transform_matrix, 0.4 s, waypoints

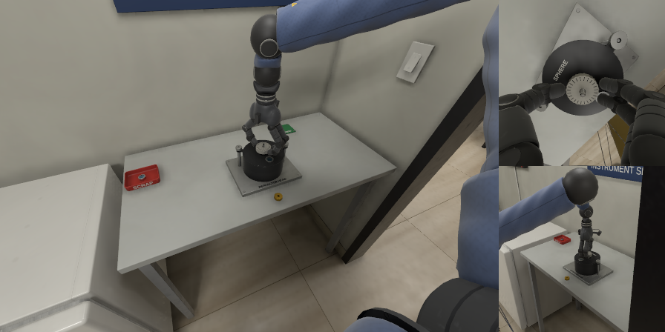R 699 -211 119, 0 0 -100, -77 -64 0, 54, tips 0 -39 164, 15 38 165, -15 38 165. Base. Head -13 43. Camera 137 -25 570, 71 -17 -68, -23 -97 0
matrix: 0.639 -0.770 -0.001 0.699 -0.769 -0.639 -0.005 -0.211 0.003 0.004 -1.000 0.119; gripper: 0.054; thumb: 0.000 -0.039 0.164; index: 0.015 0.038 0.165; middle: -0.015 0.038 0.165
base: 0.000 0.000 0.000
head: -0.235 0.742

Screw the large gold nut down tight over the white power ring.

matrix: 0.701 -0.713 -0.003 0.696 -0.713 -0.701 -0.003 -0.211 0.000 0.004 -1.000 0.159; gripper: 0.045; thumb: 0.000 -0.035 0.159; index: 0.015 0.033 0.160; middle: -0.015 0.032 0.160
